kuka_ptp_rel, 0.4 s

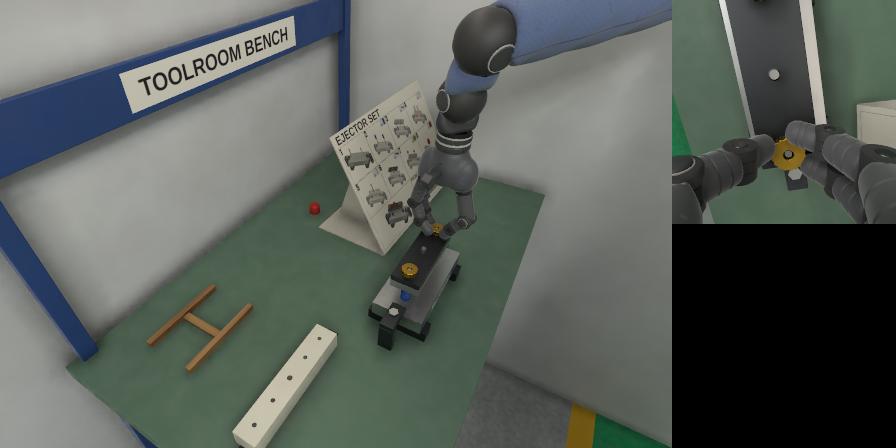R joints 127 51 -124 118 -76 18 156, 666 -338 143, -1 1 -100, 100 -9 -1, 14, tips 0 -19 176, 15 10 176, -15 25 179. Torso joints 634. Base. Camera 419 265 655, 50 -59 -63, -77 -64 -1

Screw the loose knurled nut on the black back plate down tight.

PTP_REL {A1 1.50, A2 -0.48, A3 -1.87, A4 0.01, A5 0.95, A6 0.65, A7 -25.65}
GRIP(25.1)
SET_thumb({thumb_x 0.0, thumb_y -11.2, thumb_z 1.6})
SET_index({index_x 0.0, index_y 11.5, index_z 1.0})
SET_middle({middle_x 0.0, middle_y 11.8, middle_z 1.0})
SET_torso({t1 -1.0})
